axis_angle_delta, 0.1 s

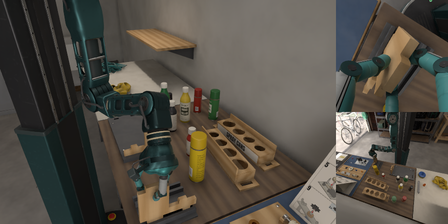R 304 -203 134, -12 -7 -99, -54 84 0, 23, tips 0 -11 153, 21 12 153, -21 12 153. Base. Camera 423 -629 619, -16 87 -47, 98 18 -1

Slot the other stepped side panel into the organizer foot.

position: 1.8 1.1 3.3; rotation: 0.44 -0.56 -0.70 5.0; gripper: 0.8; thumb: 0.0 1.6 -0.8; index: -0.5 -0.3 -0.2; middle: 0.7 -0.4 -0.3
base: 0.0 0.0 0.0
